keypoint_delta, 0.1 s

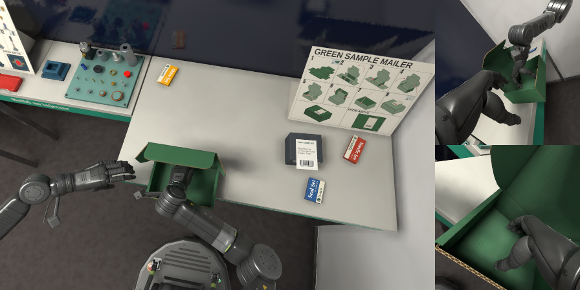R -139 894 171, 0 100 -6, 7 6 100, 84, tips 15 -2 124, 21 96 125, 4 97 125, -13 96 121, -27 97 106. L -316 781 153, 45 88 15, -84 47 -28, 84, tips 15 2 125, 21 -96 125, 4 -97 125, -13 -97 122, -28 -97 106. Base. Camera 1715, 0 94 34, 100 0 0

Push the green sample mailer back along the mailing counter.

R503513503498493484498503492t500500500i500500500m501507502r500500500l499500500 L501501502503497501496502498t500500500i501500500m500501501r500500500l500501500 B500500500
